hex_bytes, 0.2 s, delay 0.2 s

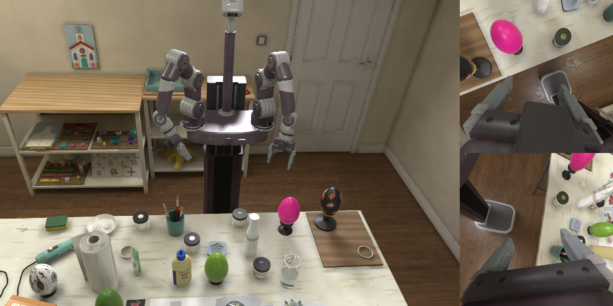R -165 1116 1477, 52 84 -15, 37 -38 -85, 94. L 294 1118 1441, -15 94 -30, -89 1 46, 94. Base. Camera 1407, 3 59 80, 100 -5 0

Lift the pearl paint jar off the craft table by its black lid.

7FA8007FF80080080000080080480180080080000073155F7FF
